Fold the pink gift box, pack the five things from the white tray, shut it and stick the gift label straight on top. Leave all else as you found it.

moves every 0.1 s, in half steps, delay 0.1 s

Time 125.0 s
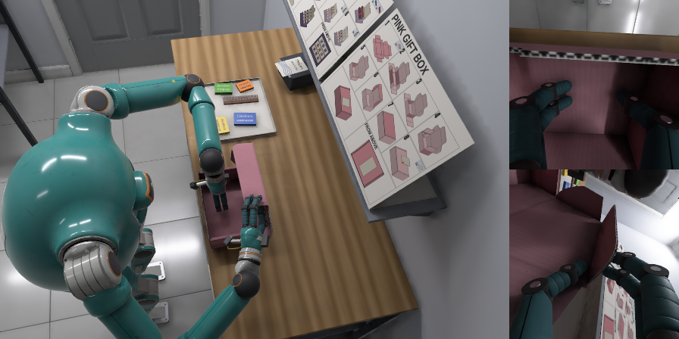C559 R521768382512502599459409507022t500482644i512523646m488518645e463801280 L492819413511599501479502598059t500539646i512463647m488463646e465765484

R513498498505492554500i500497501 Li500485502
R516500489504492560500i500496500
R519498473502490571500
R525500451501488577500i500496499
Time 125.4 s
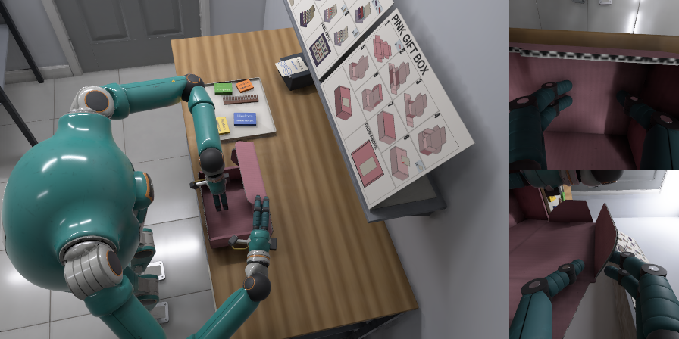C559 R524767380505502600503400502027t500478645i512523647m488521646e468797279 L492819413511599500479502598059t500539646i512463647m488463646e465766484

R529500428501488579500 Li500484501
R532504408499488579500i500499500e506460466
R536506395499486579500i500501500e508454467
R529504414500488561500
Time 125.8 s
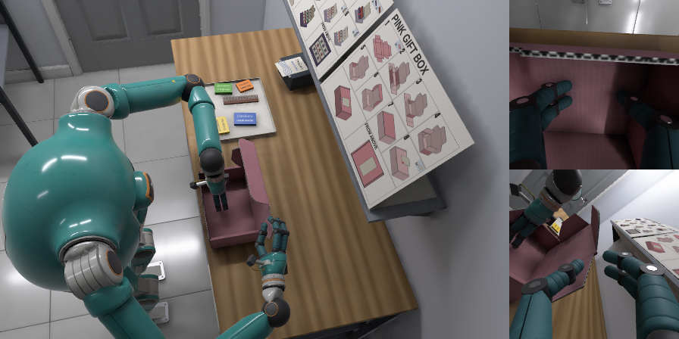C559 R530768363494502600560420505025t500478645i512520647m488521646e469790273 L492819413511599501479502598059t500539646i512463647m488463646e465766484

R513502460499494528500 Li500484501
R503502492i500501500
Li500483501
hold
hold
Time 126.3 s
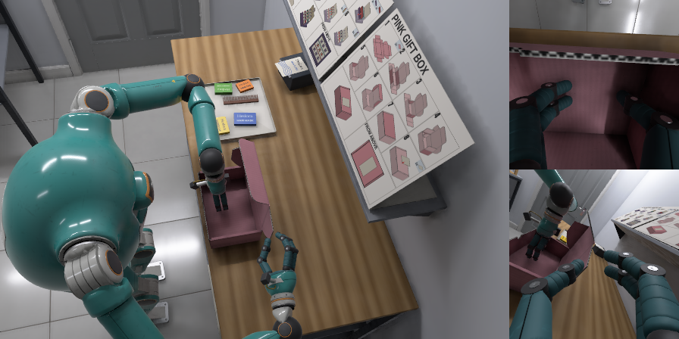C559 R533768354489500599574433508026t500478645i512521647m488521646e470785270 L492819413511599501479502598059t500539646i512463647m488463646e465765484

hold
R499502504
hold
hold
hold
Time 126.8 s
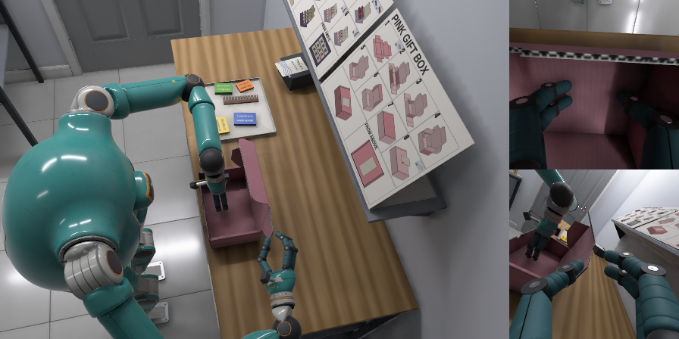C559 R532768355489500599574433508026t500478645i512521647m488521646e470785270 L492819413511599501479502598059t500539646i512463647m488463646e465765484

R520520503483500517500t500494500i500506500m500506500
R537540510465500537500 Li500482500
R543544511458498542500
R545546512458498543500
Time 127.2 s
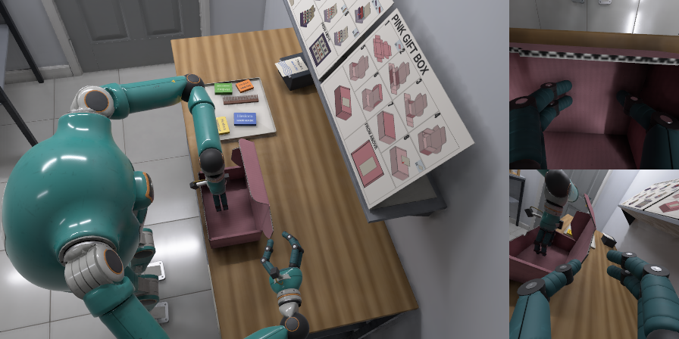C559 R537774356487515598584449518035t500473646i512526647m488526646e475780271 L492819413511599501479501598059t500539646i512462646m488463646e465765484

R546556518451498550500t500499500 Lt500501499i500483501
R547564522444496555500i500501500
R536552525451496546500
R522538528466494533500 Lt500502500i500485502
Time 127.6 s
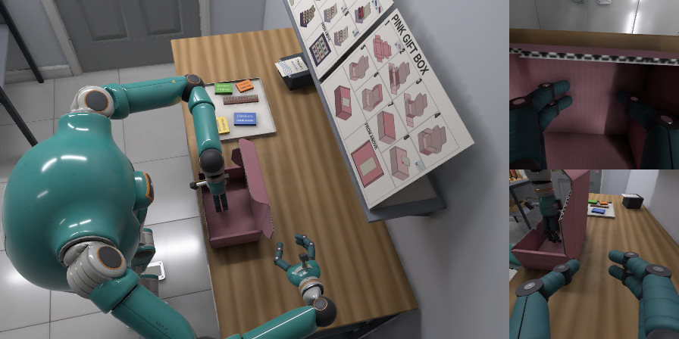C559 R546786360473542587594494532038t500472646i512527647m488527646e490769281 L492819413511599501479501598060t500538645i512460646m488463646e465766483

R504524535481492517500 Li500486502
R491510543493492507500
R477502539500490500500 Li500487502
R463498526503488492500e494504489
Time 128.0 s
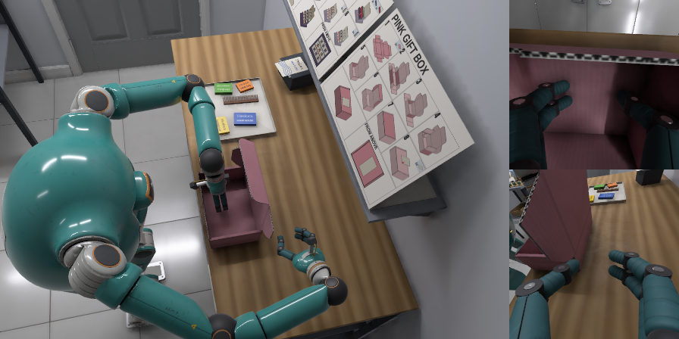C559 R546791368463548579592510538038t500472646i512527647m488527646e498766294 L492819413511599501479502598060t500539645i512460646m488463646e465766483

R444494505505488483500 Li500488502
R431490488508488479500
R434494493512486488500 Li500489502
R446494509516486503500
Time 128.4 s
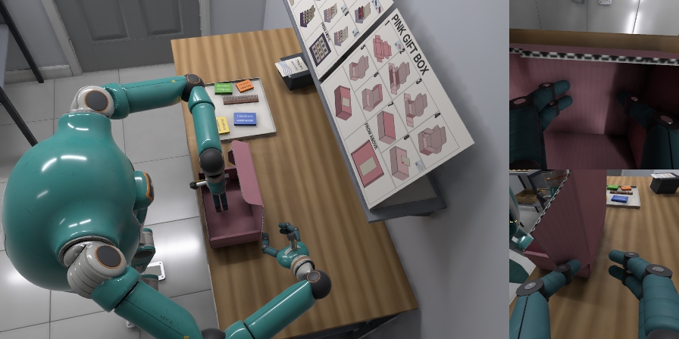C559 R533789369461549578589497546036t500474645i512528647m488527646e493768286 L492819412511599501479502598060t500539645i512460647m488463646e465765484

R459488525513488517500t500497501 L498516502
R469480537512494524500t500495501 Li500490502
R482476546510506526500 Lt500502501
R494474548504520523500t500494501
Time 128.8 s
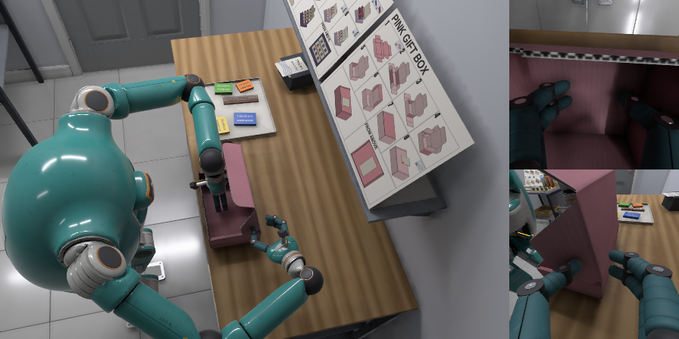C559 R525786374452537579586502551037t500473645i512528647m488527646e491772286 L492819412511599500480502598061t500539645i512461647m488463646e465765484

R505476543499532516500e491498482 Li500490502
R514482537496538510500 Li500494501
R511492520497526506500 Lt500495499i500502500m500503500
R505498509t500501500 Lt500493499i500505500m500505500
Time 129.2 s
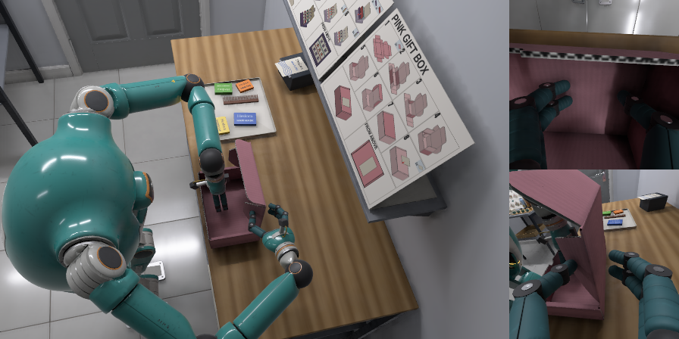C559 R526781382466533588594512531042t500468646i512528647m488527646e489773283 L492819412511599500479502598062t500540646i512460647m488463646e465765484

Li500506500
R504500503t500502500 Lm500502500
Rt500500501i500495500m500496500 Lt500498500i500504501m500499500
R503500507500504498500t500501500m500495500 Lt500499500i500503501m500498500
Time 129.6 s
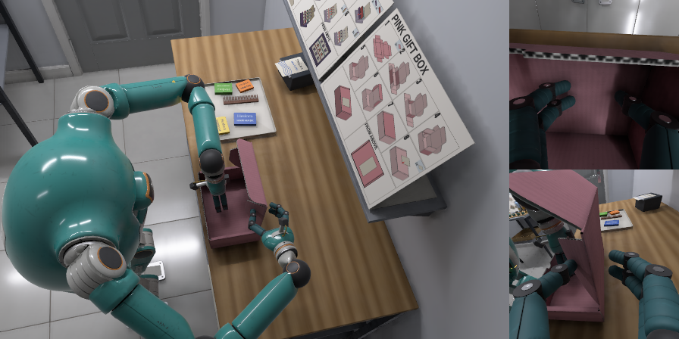C559 R526781383468533589595512530042t500469646i512528647m488527646e489773282 L492819412511599501479502598055t500536645i512461646m488467646e465766483

R502502513501508496500t500500499i500495500 Lt500501500m500497500
R502502514501508496500t500500499i500495500m500495500 Li500502501
R502502514498508498500i500495500m500495500
R502502514498508498500i500495500
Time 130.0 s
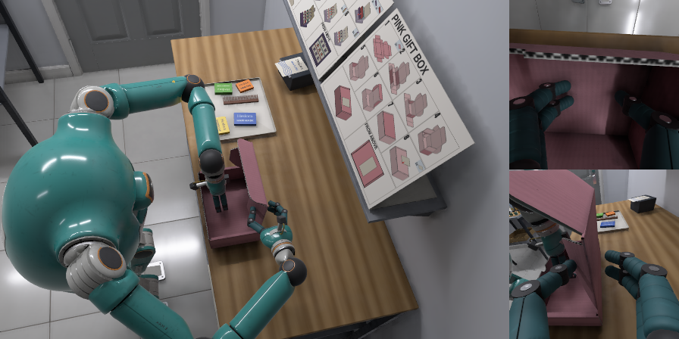C559 R527781385473533590596510525037t500468645i512521647m488522646e488773281 L492819412511599501479502598057t500537645i512462646m488464646e465766483

R502500513500508498500t500500501i500495500m500495500 Lt500501500m500499500
R501502508i500495500m500495500
R501502504500502498500i500495500 Li500501501
Ri500494500m500495500
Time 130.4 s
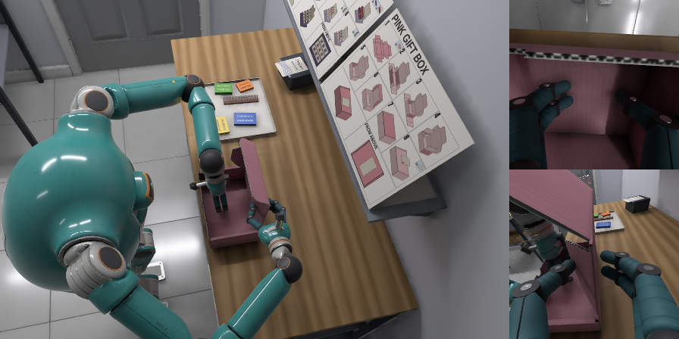C559 R527781387477534591597509521032t500467646i512516647m488516646e488773281 L492819412511599501479502598057t500537645i512462646m488464646e465766483

Rt500501499i500495500m500495500
Rm500495500
Rt500505499i500498499m500499499
Rt500507499i500497498m500499499 Lm500499500
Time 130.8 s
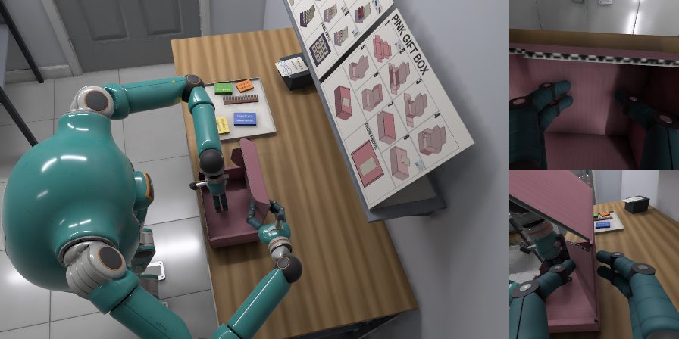C559 R527781387477534591597509521027t500466645i512511647m488511646e488773281 L492819412511599501479502598057t500537645i512461646m488464646e465766483

Rt500508499i500497498m500499499
Rm500498499
Rt500506499i500496499m500497499
Rt500506499i500494498m500497499
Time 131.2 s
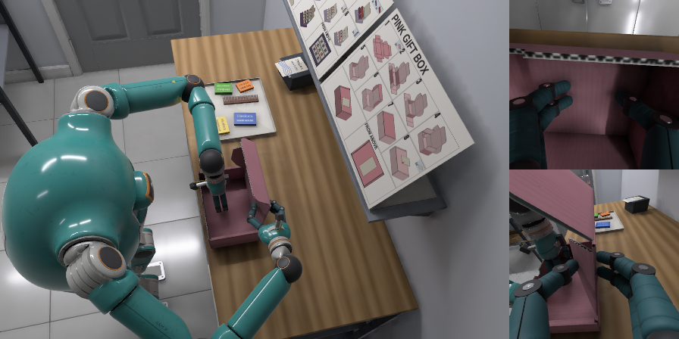C559 R527781387478534591597509521022t500471645i512510646m488510645e488773281 L492819412511599501479502598057t500537645i512461646m488463646e465766483

Rt500507499i500493498m500496499
Rt500508499i500493498m500495499
Rt500508498i500493498m500494499
Rt500508497i500492497m500494498
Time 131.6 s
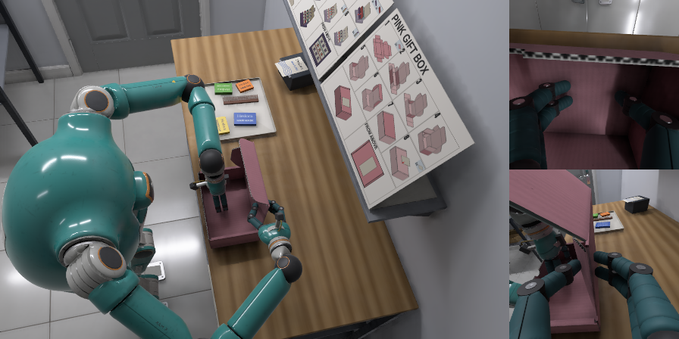C559 R527781387478534591597509521014t500475645i512506645m488507645e488773281 L492819412511599501479502598057t500537645i512461646m488463646e465766483

Rt500509497i500492497m500493497
Rt500509497i500492497m500493497
Rt500508498m500493498
Rt500508498i500493498m500493498
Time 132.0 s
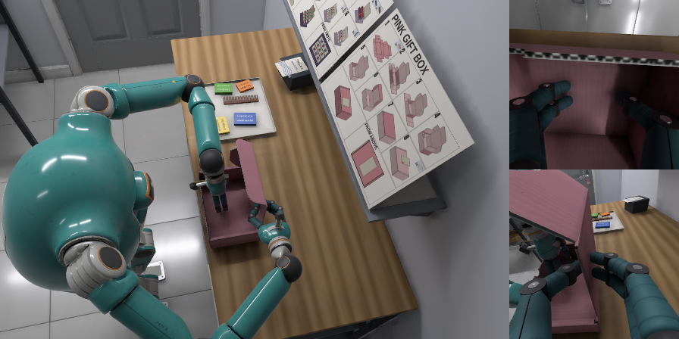C559 R527781387478534591597508521004t500481643i512502644m488503644e488773281 L492819412511599501479502598057t500536645i512461646m488463646e465766483

R500500498t500509497i500492497m500492497
Rt500508498i500493498m500494498
R499500496500498500500t500503499i500498499m500498499
R495500493500496500500t500499500i500501500m500501500
R496500489500494502500t500498499i500503499m500502499
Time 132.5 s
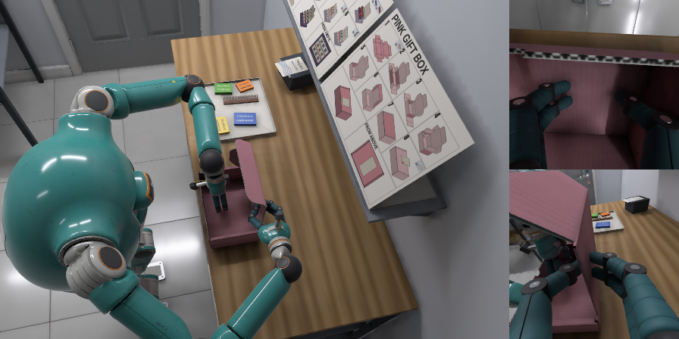C559 R526781387477534591597508521004t500481644i512501645m488503645e488773281 L492819412511599501479502598057t500536645i512461646m488463646e465766483

R497500483500490502500t500497499i500504499m500503499
R499502480500486500500t500497499i500504499m500503499
R502502478502482500500t500488501i500515500m500516500
R505502470502476500500t500486501i500524500m500520500
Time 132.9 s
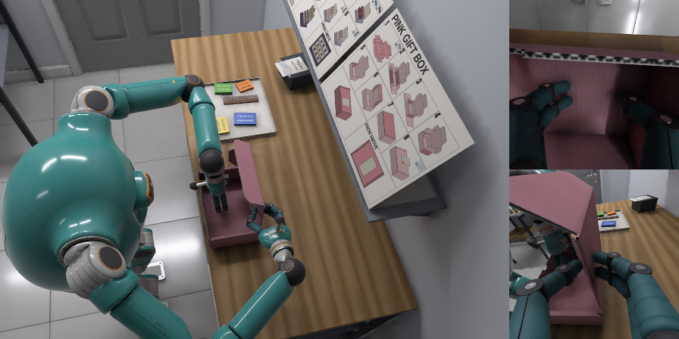C559 R525781384471534589596509528014t500476644i512507645m488508645e488773281 L492819412511599501479502598057t500537645i512461645m488463646e465766483

R505500460502472500500t500485502i500524501m500522501
R505498450500478500500t500495501i500512501m500511501
R500496439496490499500t500503500i500503501m500503501
R496492426490502496500t500507500i500498501e479470448
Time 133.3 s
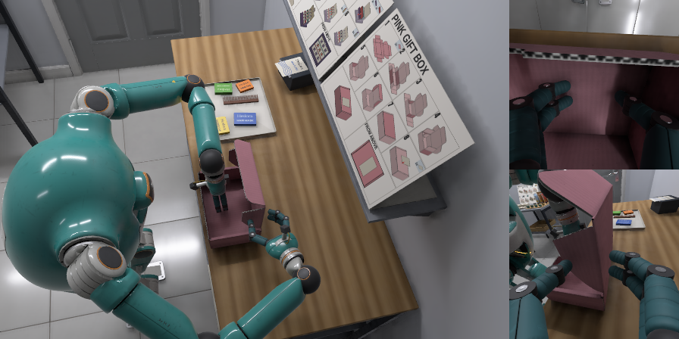C559 R526781375455532583589508545051t500461645i512529646m488529646e490772284 L492819412511599501479502598057t500536645i512461646m488463646e465766483

R491490421487508494500t500508500
R493494448489506496500t500506500
Rt500504500
R502500500500500500500
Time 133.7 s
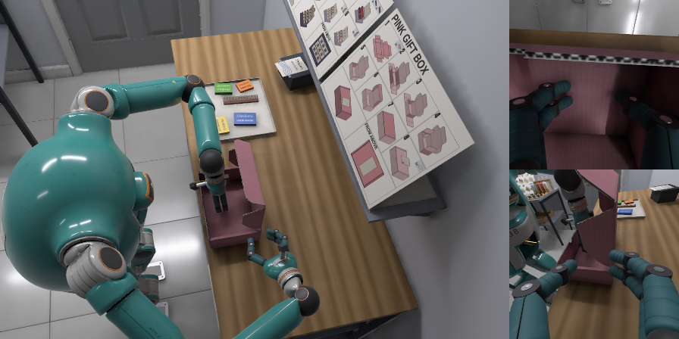C559 R524779360459540582591509541041t500469645i512528647m488528646e485766273 L492819412511599501479502598057t500537645i512462645m488463646e465766483

hold
R500500500500500498500 L497510504
R489504494503492482500 L494488501504500499500
R476508488504484462500 L489458496505500495500
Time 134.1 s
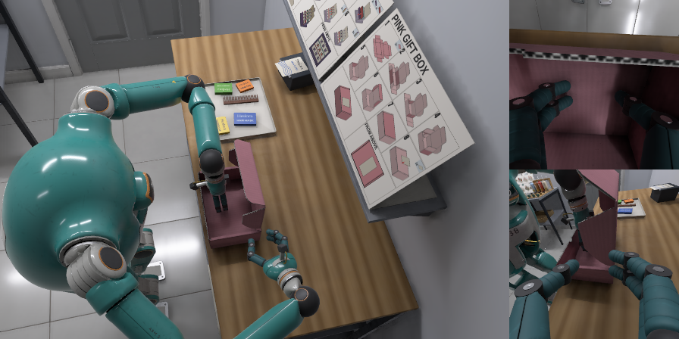C559 R524779360460540582591508541039t500471645i512527647m488528646e485766273 L492819412511599501479502598057t500537645i512461645m488463646e465766483

R468510484507482450500 L485424495499500494500t500502500
R465510482507480448500 L480410501494500499500
R467512482507480448500 L474416512487502504500
R468512484507480446500e463492465 L470428523483504507500
